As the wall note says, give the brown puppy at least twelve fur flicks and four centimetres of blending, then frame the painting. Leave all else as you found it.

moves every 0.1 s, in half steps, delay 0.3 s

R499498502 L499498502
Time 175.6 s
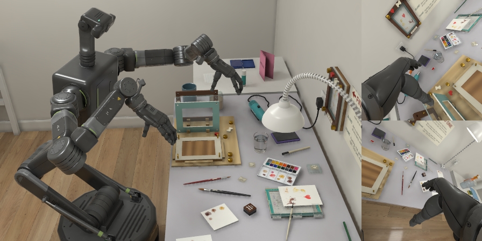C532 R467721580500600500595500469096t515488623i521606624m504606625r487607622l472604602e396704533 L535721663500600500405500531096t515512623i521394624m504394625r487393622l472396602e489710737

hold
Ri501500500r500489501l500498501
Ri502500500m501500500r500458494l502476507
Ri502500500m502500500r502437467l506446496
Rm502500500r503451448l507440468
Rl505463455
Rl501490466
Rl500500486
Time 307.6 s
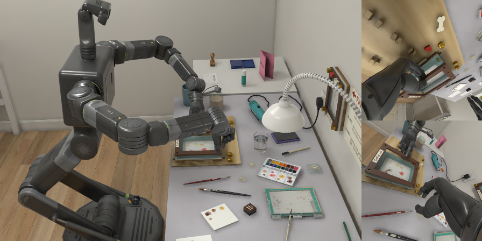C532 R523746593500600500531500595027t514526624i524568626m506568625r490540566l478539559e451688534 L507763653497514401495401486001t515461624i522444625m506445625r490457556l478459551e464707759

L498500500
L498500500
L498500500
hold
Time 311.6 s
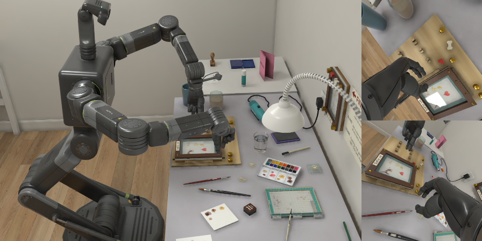C532 R523746593500600500531500595027t514526624i524568626m506568625r490540566l478539559e451688534 L506753665498575433498433425023t515473624i524434625m506434625r490460566l479461559e473675744

L485466622486504501500
L483468623486504501500e406514575
R498498500 L484466625486504501500
L485466621486506501500
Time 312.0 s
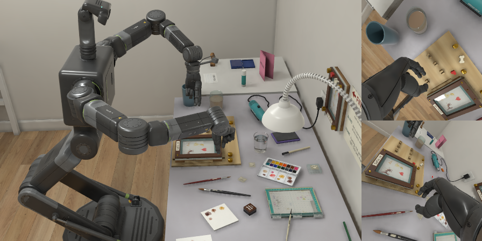C532 R523746593500600500531500595027t514526624i524568626m506568625r490540566l478539559e451688534 L504746690496567426497426433023t515473624i524434625m506434625r490460566l479461559e456677768

L485466622486506501500
L485468621488504501500
L485466622488504501500
L486468618486504501500
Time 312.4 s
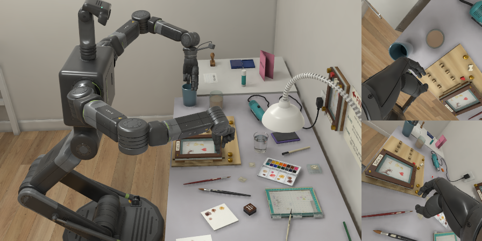C532 R523746593500600500531500595027t514526624i524568626m506568625r490540566l478539559e451688534 L501739716493559419496419441023t515473624i524434625m506434625r490460566l479461559e436681782

L488474599488504501500e470504511
L490480572492502500500e483500506
L494486536e492498502
L496494511
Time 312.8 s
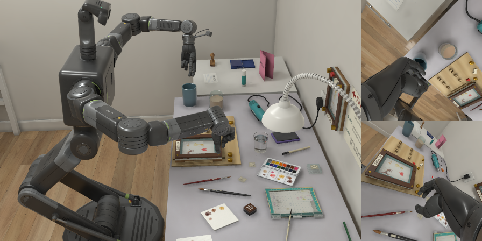C532 R523746593500600500531500595027t514526624i524568626m506568625r490540566l478539559e451688534 L498732741490550414495413450023t515473624i524434625m506434625r490460566l479461559e424685787

hold
hold
hold
hold
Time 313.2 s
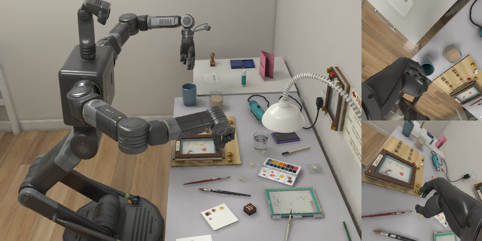C532 R523746594500600500531500595027t514526624i524568626m506568625r490540566l478539559e451688534 L497729751489547412494412454023t515473624i524434625m506434625r490460566l479461559e421685788

L497498497
hold
L499496496
hold
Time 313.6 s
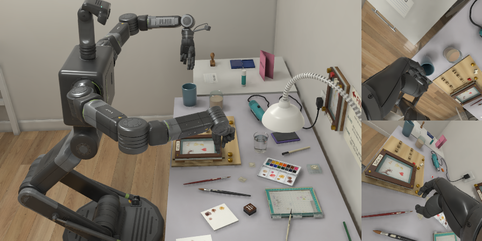C532 R523746594500600500531500595027t514526624i524568626m506568625r490540566l478539559e451688534 L497729751489547412494412453023t515473624i524434625m506434625r490460566l479461559e421685788

hold
L498498499
hold
hold
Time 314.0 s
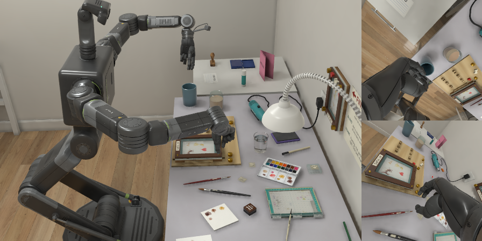C532 R523746594500600500531500595027t514526624i524568626m506568625r490540566l478539559e451688534 L497729751489547412494412453023t515473624i524434625m506434625r490460566l479461559e421685788

hold
hold
hold
hold
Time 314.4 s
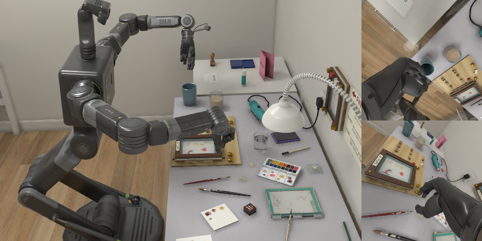C532 R523746594500600500531500595027t514526624i524568626m506568625r490540566l478539559e451688534 L497729751489547412494412453023t515473624i524434625m506434625r490460566l479461559e421685788

R497498497
hold
hold
hold
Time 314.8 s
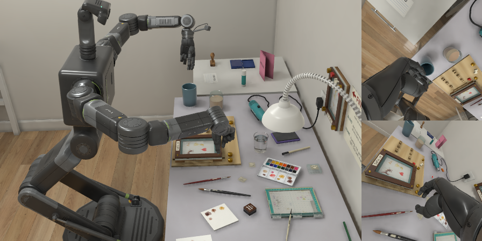C532 R523746594500600500531500595027t514526624i524568626m506568625r490540566l478539559e451688534 L497729751489547412494412453023t515473624i524434625m506434625r490460566l479461559e421685788

R506496546t501498501i500501500m500501501
R513494591500502500500e545488543
R515492618m500501500e554486555
R517492617500504500500e553486562
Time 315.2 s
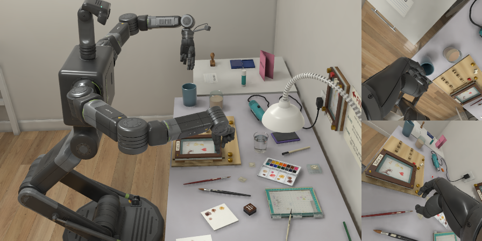C532 R523746593500600500531500595027t514526624i524568626m506568625r490540566l478539559e451688534 L497729751489547412494412453023t515473624i524434625m506434625r490460566l479461559e421685788

R514502616e555492569
R515512609501504498500e552498572
R514532606e545512572
R513546602e542520576
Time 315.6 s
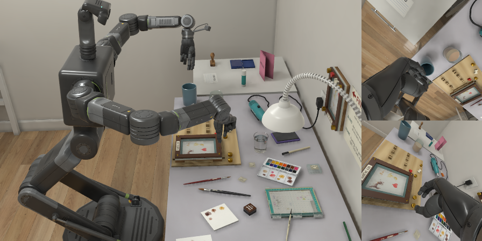C532 R527745615499600499532501595030t515524625i524569626m506569625r490540566l478539559e461686545 L497729751489547412495412453023t515473624i524434625m506434625r490460566l479461559e422685788

R512558598500502500500e540526583
R513560591e533532583
R509552574501502498500e524530568
R505540556501502498500
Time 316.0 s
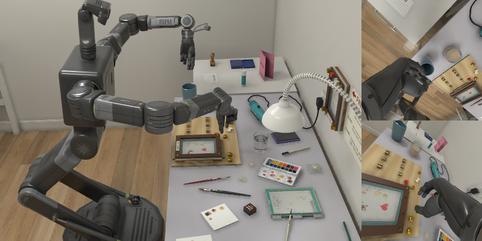C532 R531751637500600500534500594030t515524625i524569626m506569625r490540566l478539559e471687560 L497729751489547412494412453023t515473624i524434625m506434625r490460566l479461559e421685788

R503518530
hold
hold
R499498496
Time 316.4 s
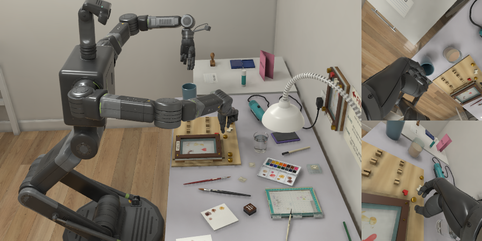C532 R533762654500600500535500593030t515524625i524569626m506569625r490540566l478539559e477693575 L497729751489547412494412453023t515473624i524434625m506434625r490460566l479461559e421685788

hold
hold
hold
hold
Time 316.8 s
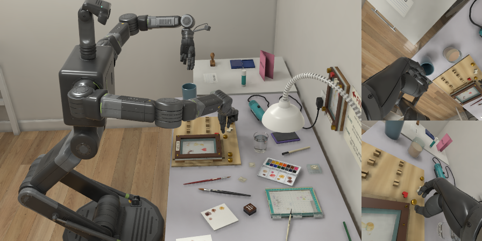C532 R534763655500600500536500593030t515524625i524569626m506569625r490540566l478539559e477694576 L497729751489547412494412453023t515473624i524434625m506434625r490460566l479461559e421685788

R498524500
R501548504
R499548502
R500526500
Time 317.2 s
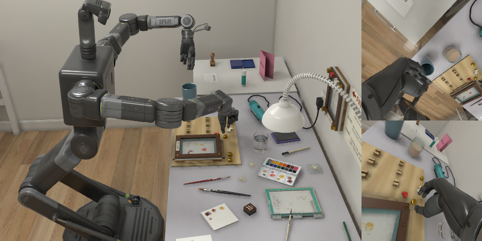C532 R534763656500600500536500593030t515524625i524569626m506569625r490540566l478539559e477694576 L497729751489547412494412453023t515473624i524434625m506434625r490460566l479461559e421685788

R500518498
R498516499
R497512497t499499500
Rt499497500
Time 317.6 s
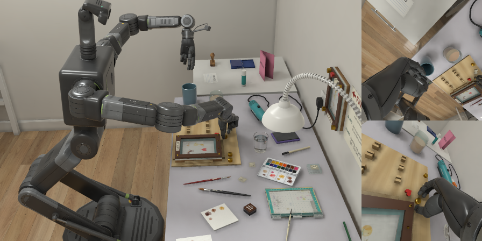C532 R534771656500600500536500593030t515524625i524569626m506569625r490540566l478539559e478700578 L497729751489547412495412453023t515473624i524434625m506434625r490460566l479461559e421685788

Rt499502500i500497500m500497500
Rt499504500i500494500m500495500
Rm500495500
Rt500505500i500493499m500495500
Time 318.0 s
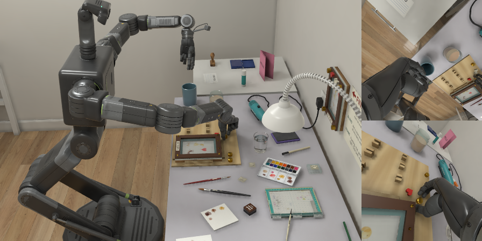C532 R534774656500600500536500593027t516527624i524569626m506569625r490540566l478539559e477701579 L497729751489547412494412453023t515473624i524434625m506434625r490460566l479461559e421685788

Rt500504500i499492499m500495500
Rt500504500i499492499m500495500
Rt500502500i500494500m500499500
Rt501503499i500498499m500498499
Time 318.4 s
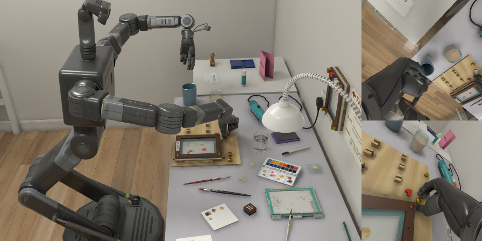C532 R534774657501600501536499593020t515530624i524567626m506564625r490540566l478539559e477701579 L497729751489547412494412453023t515473624i524434625m506434625r490460566l479461559e421685788

Rt501508497i499497498m500496497r500500497l501501498
Rt501513496i499495498m500494497
Rt501512496r500500497l501501497
Rr500500497
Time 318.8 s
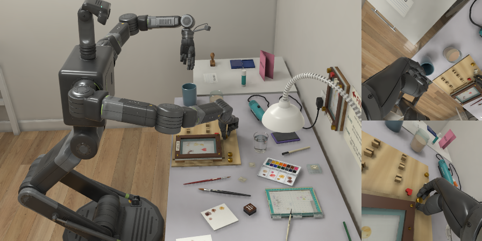C532 R534774656500600500536500593014t515532625i524561626m506561626r490540566l478539559e477701579 L497729751489547412494412453023t515473624i524434625m506434625r490460566l479461559e421685788

Ri499494498r500500497l500500498
Rr500500497l500500498
hold
R496498499r500501497l500501498
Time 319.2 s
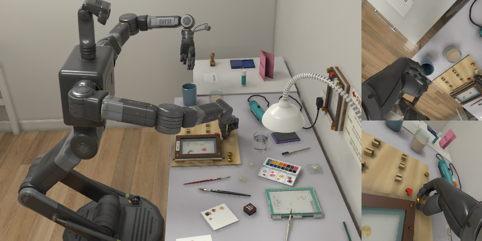C532 R534774656500600500536500593012t515533624i524561625m506561625r490540562l479540556e477701579 L497729751489547412494412453023t515473624i524434625m506434625r490460566l479461559e421685788

R493472497500490502500
R487442497500474500500e501478496
R468426493500440500500r500501498l500501498e502482500
R445432492500408500500e503496514
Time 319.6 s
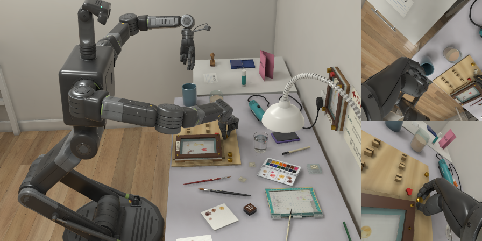C532 R534774656500600500536500593012t515533624i524561625m506561625r490540559l479540554e477701578 L497729751489547412494412453023t515473624i524434625m506434625r490460566l479461559e421685788

R428458492500390500500e507510531
R420478492500384500500r499501499e508510545
R415492489499384502500e508508554
R417494488500384502500e510500559
